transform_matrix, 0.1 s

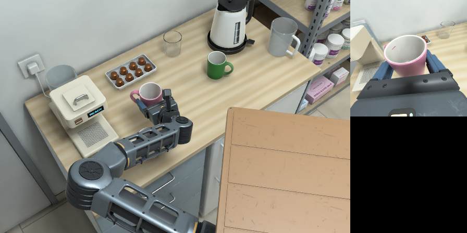R 639 -549 164, 59 -74 -31, -78 -62 1, 81. Camera 415 251 1196, 10 -58 -81, -99 -16 -1
matrix: 0.202 -0.782 0.589 0.639 -0.239 -0.623 -0.745 -0.549 0.950 0.010 -0.313 0.164; gripper: 0.081

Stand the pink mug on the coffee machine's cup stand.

matrix: 0.195 -0.792 0.579 0.665 -0.242 -0.611 -0.754 -0.504 0.951 0.007 -0.311 0.174; gripper: 0.071
